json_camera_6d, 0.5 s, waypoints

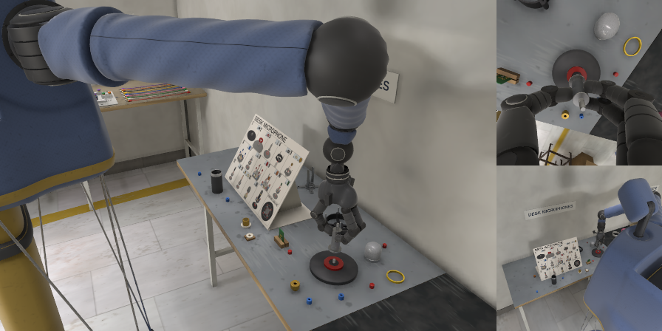R 248 200 1100, 7 92 39, 72 23 -66, 13, tips 0 -20 159, 15 15 160, -15 15 161. Base. Camera 797, -3 -89 -45
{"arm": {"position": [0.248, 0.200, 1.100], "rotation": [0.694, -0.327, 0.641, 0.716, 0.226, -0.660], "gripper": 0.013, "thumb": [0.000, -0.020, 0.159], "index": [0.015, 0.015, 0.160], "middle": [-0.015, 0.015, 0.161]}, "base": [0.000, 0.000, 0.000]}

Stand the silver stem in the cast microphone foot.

{"arm": {"position": [0.249, 0.224, 1.110], "rotation": [0.626, -0.358, 0.693, 0.776, 0.192, -0.601], "gripper": 0.000, "thumb": [0.000, -0.013, 0.156], "index": [0.015, 0.007, 0.155], "middle": [-0.015, 0.007, 0.156]}, "base": [0.000, 0.000, 0.000]}
